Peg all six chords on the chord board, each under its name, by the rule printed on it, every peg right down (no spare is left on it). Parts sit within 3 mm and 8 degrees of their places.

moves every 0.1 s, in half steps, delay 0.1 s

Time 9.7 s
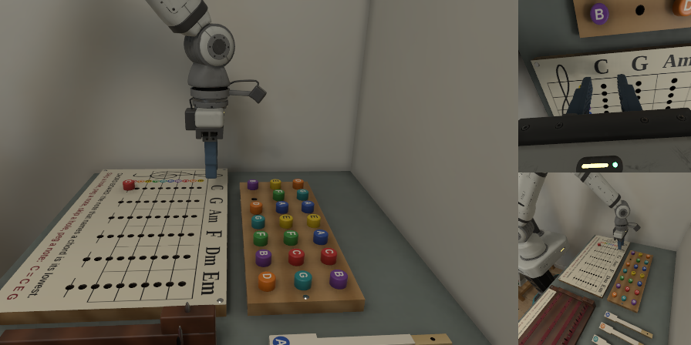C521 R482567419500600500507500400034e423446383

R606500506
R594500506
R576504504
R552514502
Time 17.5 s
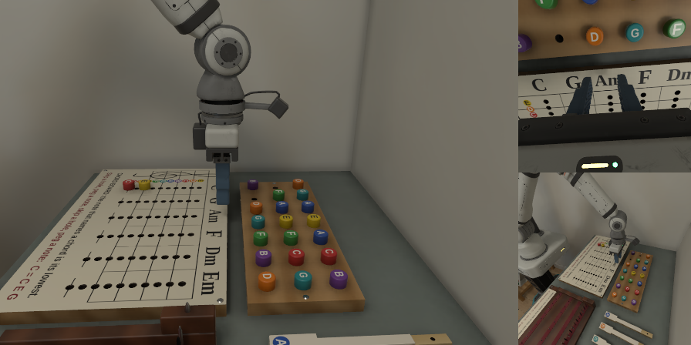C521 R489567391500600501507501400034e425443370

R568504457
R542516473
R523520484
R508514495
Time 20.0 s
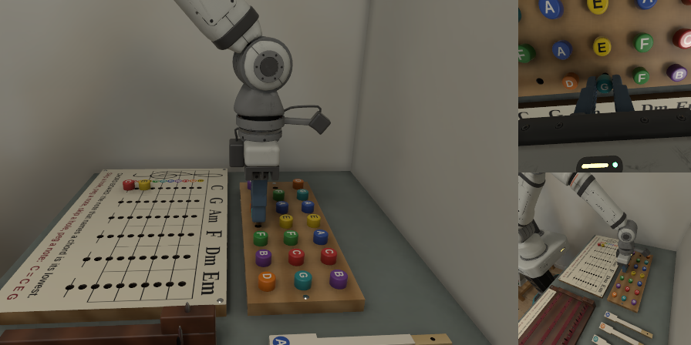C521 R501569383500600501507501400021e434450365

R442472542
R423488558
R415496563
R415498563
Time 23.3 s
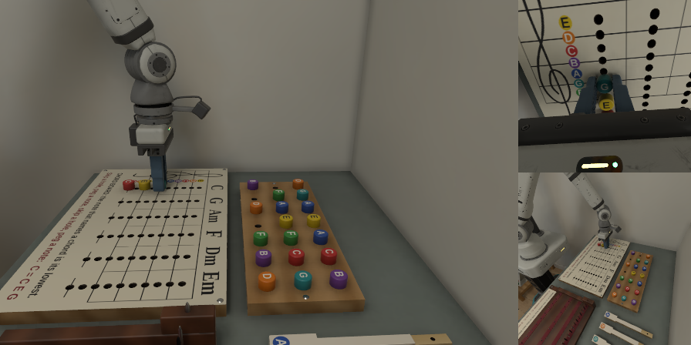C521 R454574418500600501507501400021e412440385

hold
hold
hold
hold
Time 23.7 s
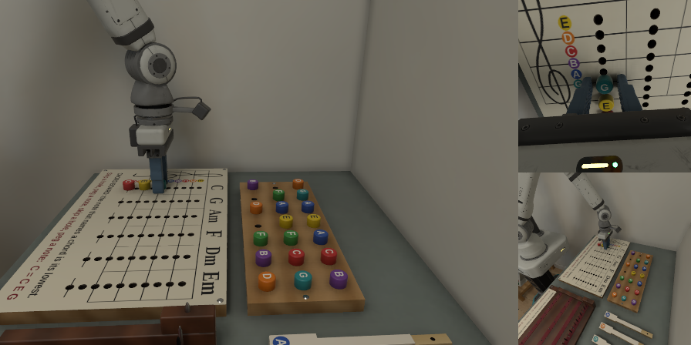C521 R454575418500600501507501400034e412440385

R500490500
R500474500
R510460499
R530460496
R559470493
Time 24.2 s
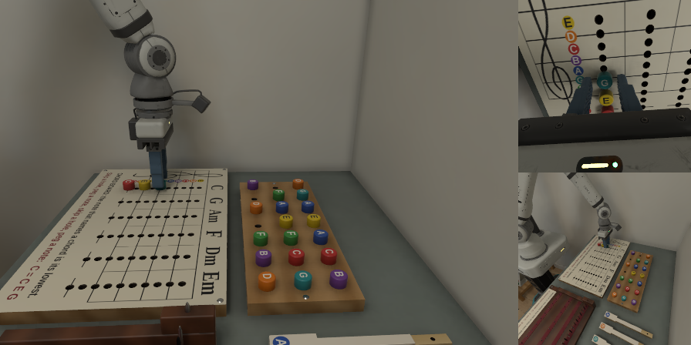C521 R455570418500600501507501400034e410438383

R585486489
R601496486
R607500487
R607500487
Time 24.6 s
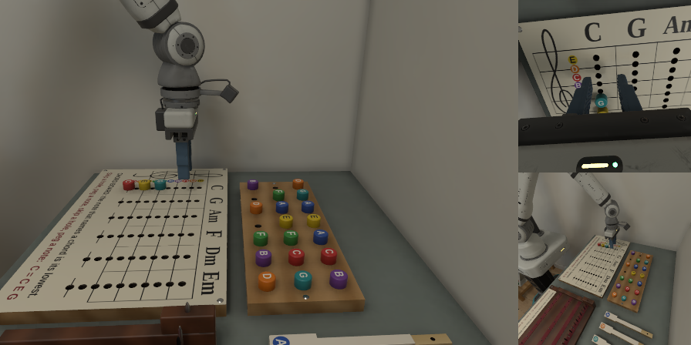C521 R470566416500600501507501400034e416440381

R607500487
R607502487
R607500489
R605500486
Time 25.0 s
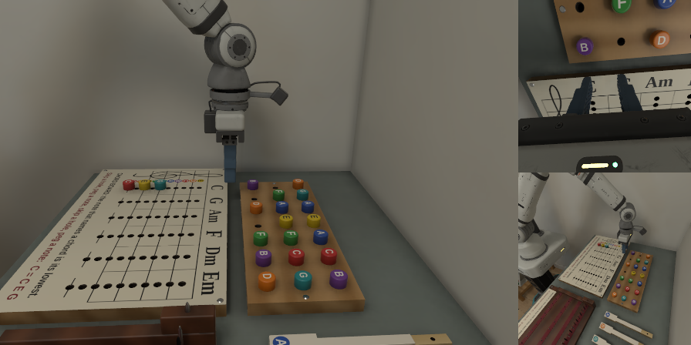C521 R491566413500600501507501400034e427449380

R607500487
R599502488
R589502489
R567506491
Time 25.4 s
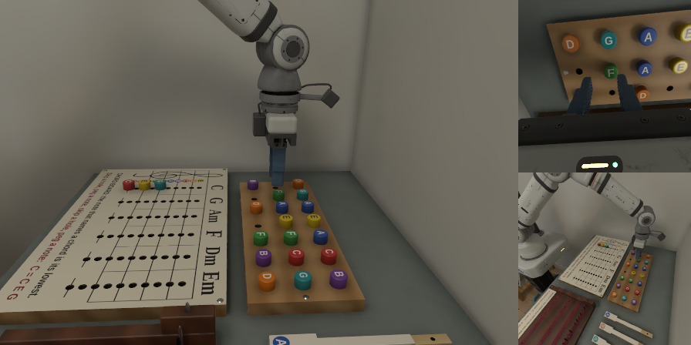C521 R512566411500600501507501400034e439460379

R545516494
R522520500
R508512501
hold
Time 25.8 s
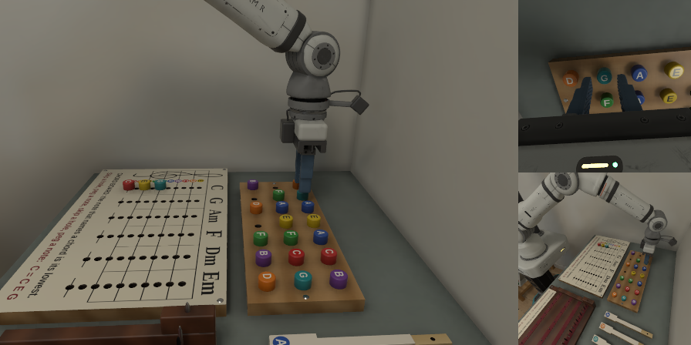C521 R522569409500600501507501400034e445468379

hold
hold
R500512500
R500524500
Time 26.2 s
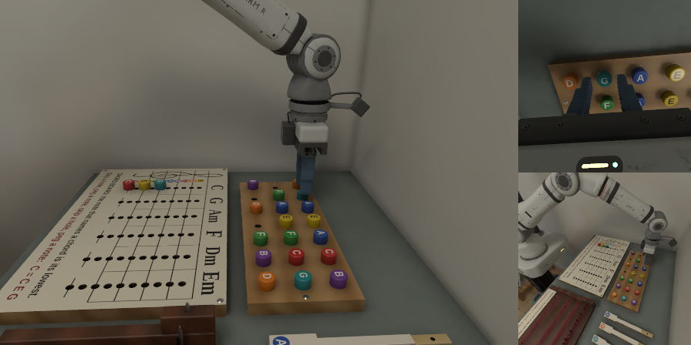C521 R522570409500600501507501400034e445469379

R500526500
R500516500
hold
hold
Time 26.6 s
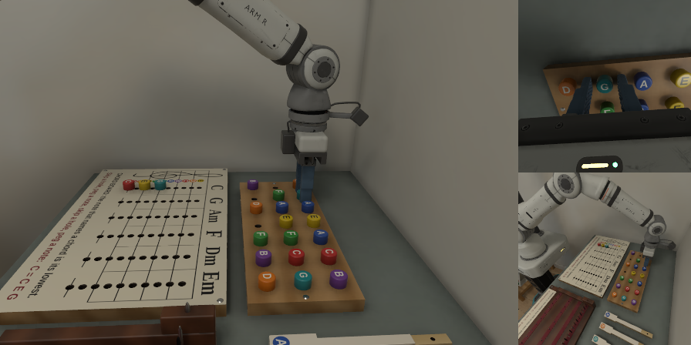C521 R522574409500600501507501400034e446471379

R498500500498500500478
hold
R500498500500500500500
hold
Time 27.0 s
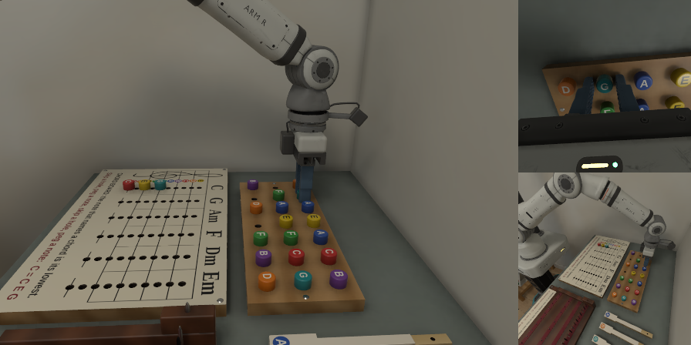C521 R522574409500600500507500400025e446471380

hold
R498500500
R498498500
R500486500
R498470500
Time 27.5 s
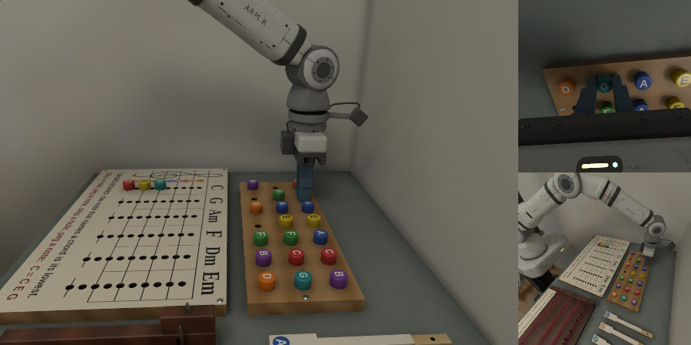C521 R522574409500600500507500400021e446471380

R488454499
R470448498
R434460495
R402480490
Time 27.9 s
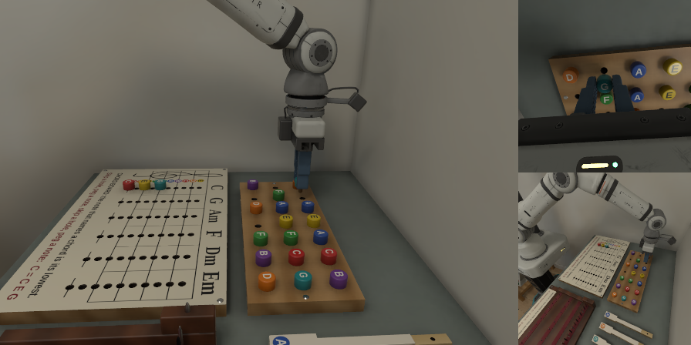C521 R520566409500600500507500400021e443465379

R383496489
R381498488
R379500488
R381498488
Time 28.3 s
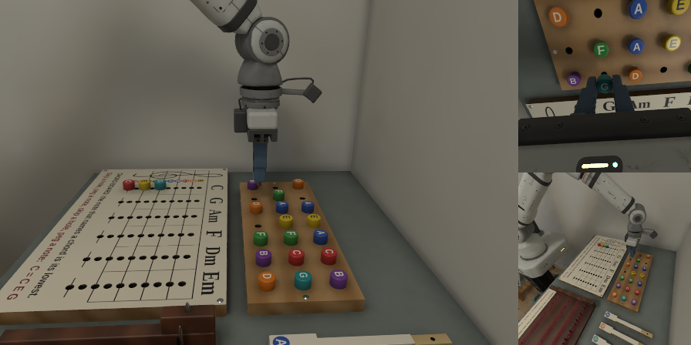C521 R499564407501600500507500400021e430450377

R381498488
R381498488
R381500488
R387502489
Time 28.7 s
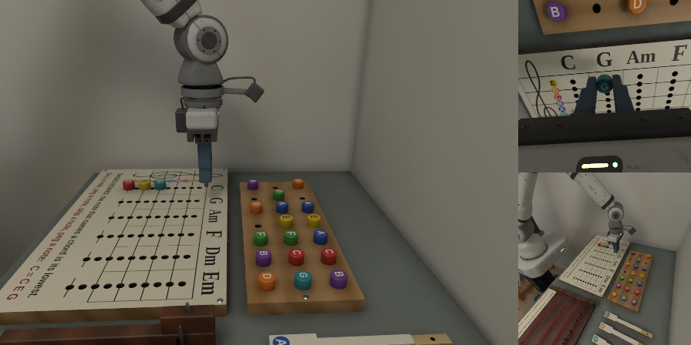C521 R475564405501600500507500400021e417439375

R410514493
R438528495
R470534498
R490528499
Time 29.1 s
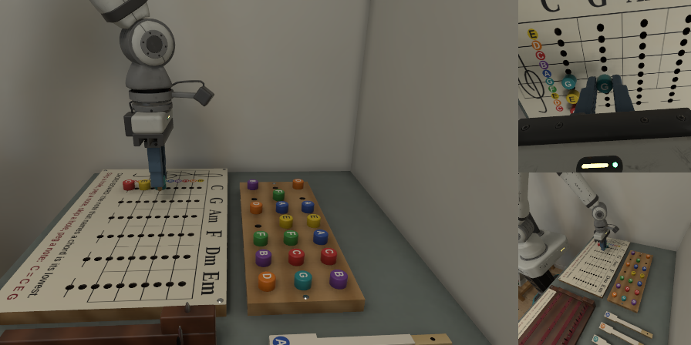C521 R457566404501600500507500400021e409434375

R498514500
hold
hold
hold
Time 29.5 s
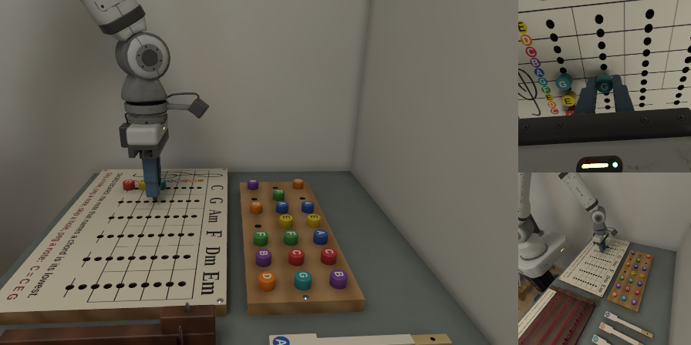C521 R455570404500600500507500400021e410435376

hold
R500502500
hold
R500506500
R500508498
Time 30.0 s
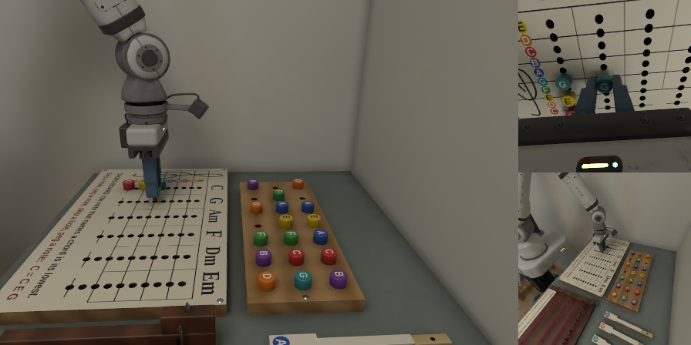C521 R455571404500600500507500400021e410435376

R500512498
R500512500
R500514500
R500512500
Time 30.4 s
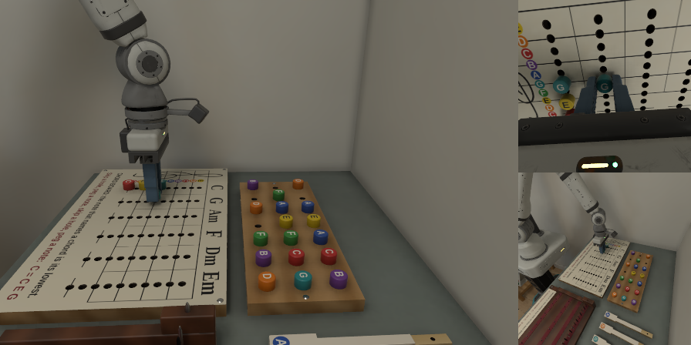C521 R455573404500600500507500400021e412436377

R500510500
hold
hold
R500502500500500500513
hold
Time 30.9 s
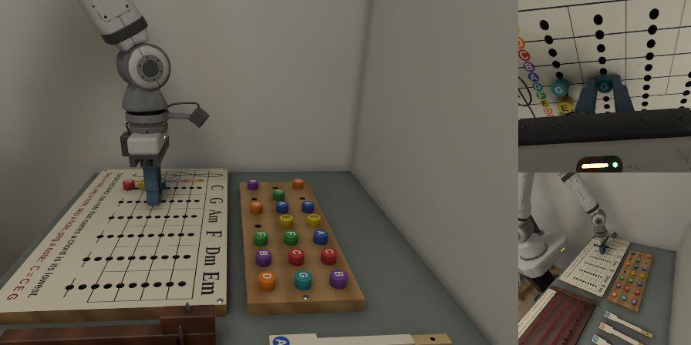C521 R455574404500600500507500400021e413437378

hold
hold
R500496500
R500482500
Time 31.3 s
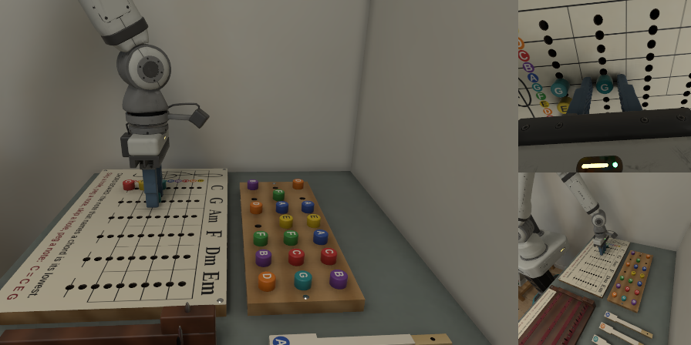C521 R455575404500600500507500400034e413437378

R502466500
R519460508
R541466515
R570480528
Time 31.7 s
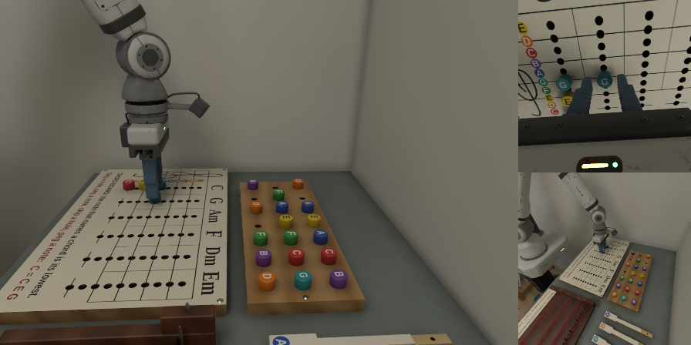C521 R456569404500600500507500400034e410435376

R587492535
R599500540
R601502540
R599500538
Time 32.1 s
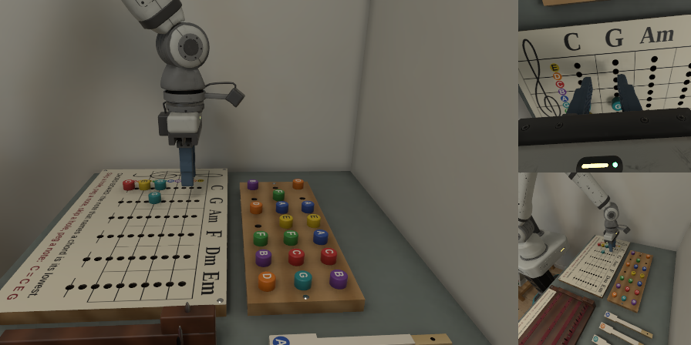C521 R472567410500600500507500400034e417440378

R595500536
R588500533
R574502528
R551512520
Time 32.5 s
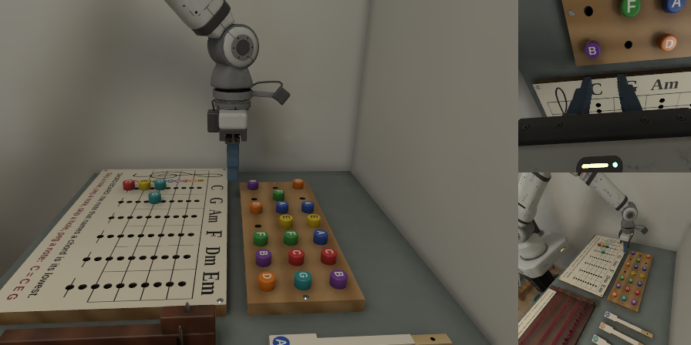C521 R491567417500600500507500400034e428450382

R531520513
R514516505
R506506502
hold
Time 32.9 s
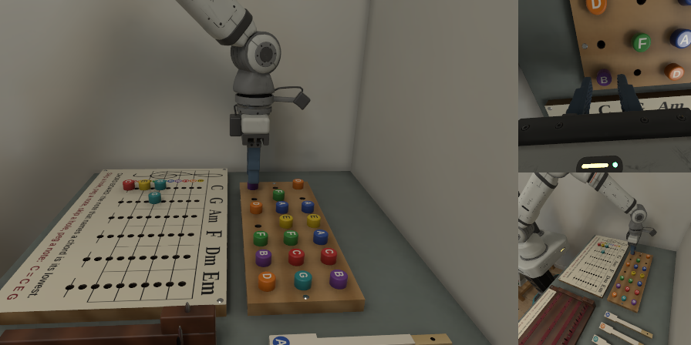C521 R499570420500600500507500400034e433456385

hold
hold
R498512500
R498524500
R498526500
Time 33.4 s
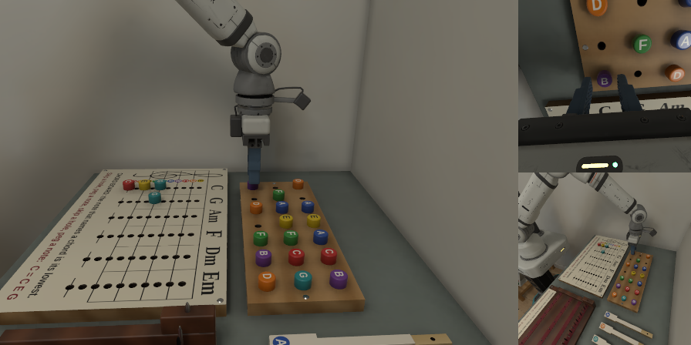C521 R499570420500600500507500400034e433456385

R500516500
R500506500
hold
hold
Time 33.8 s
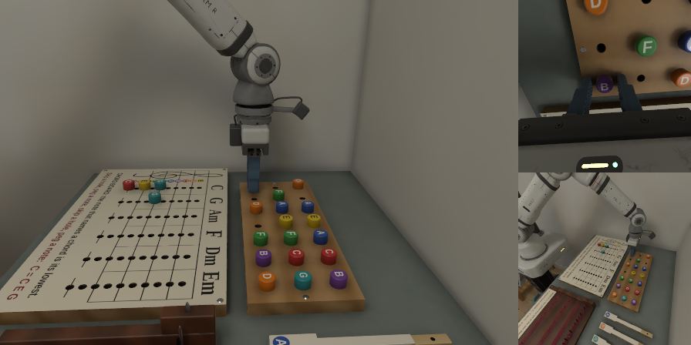C521 R499574420500600500507500400034e434458385

R500498500500500500478
hold
hold
hold
hold
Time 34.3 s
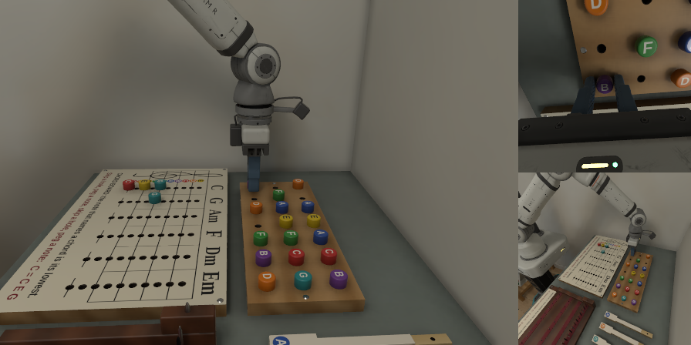C521 R499574420500600500507500400022e434458385

hold
R500492500
R500478500
R494462498
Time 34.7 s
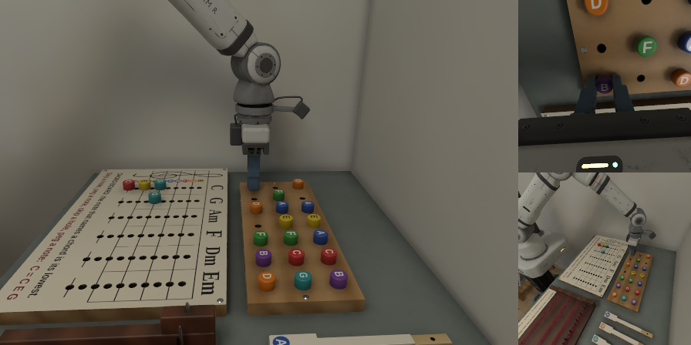C521 R499573420500600500507500400021e434458385

R485450493
R461456483
R432472468
R409488459
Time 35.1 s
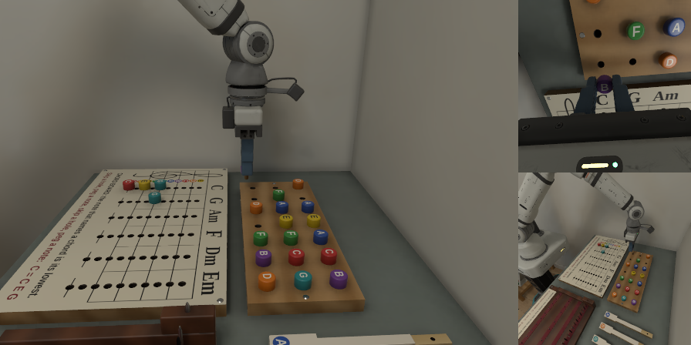C521 R494565418500600500507500400021e430452383

R399496454
R399498456
R399500456
R413506461
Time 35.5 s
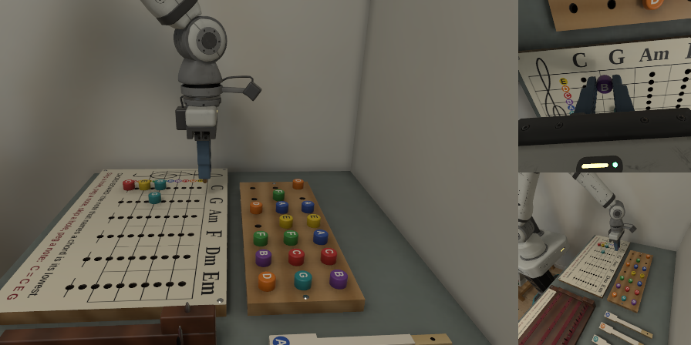C521 R475564409501600500507500400021e419441378

R434520469
R461530481
R483530493
R496520498
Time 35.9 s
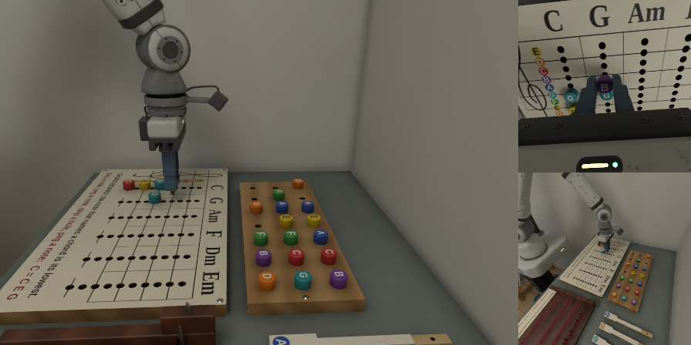C521 R463568404500600500507500400021e413436375

R500510500
hold
hold
hold
hold
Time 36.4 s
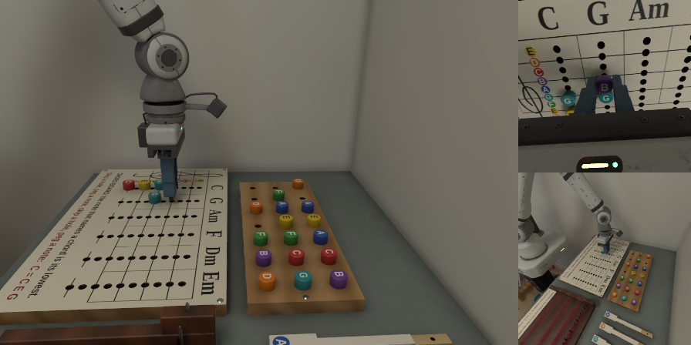C521 R463570404500600500507500400021e414437376

R502500500
R502504502
R500508502
R500510500
R500512498
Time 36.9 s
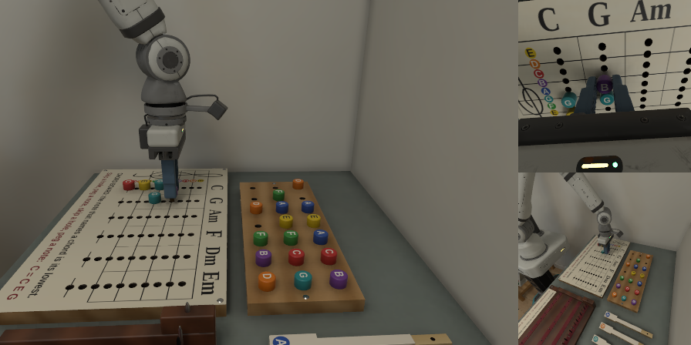C521 R463571404500600500507500400021e415438377

R500514500
R500512500
R498510500
hold
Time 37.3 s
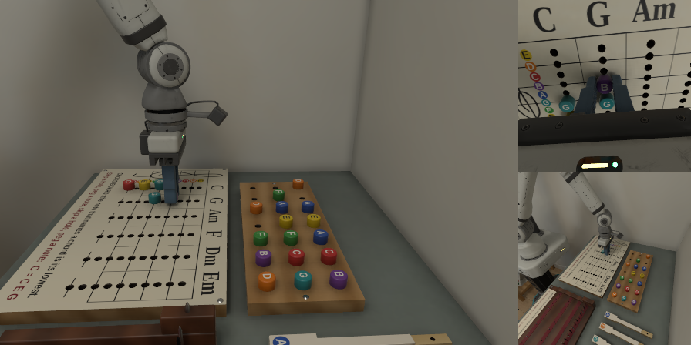C521 R463574404500600500507500400021e416439377

R500504500
hold
hold
R500500500
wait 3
R500500500500500500513
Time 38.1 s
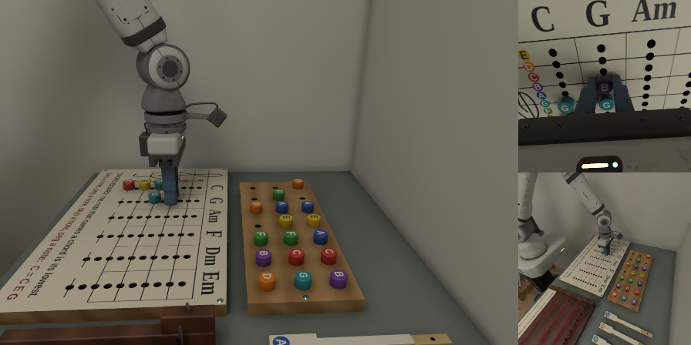C521 R463574404500600500507500400021e417439378

hold
hold
hold
R500494500
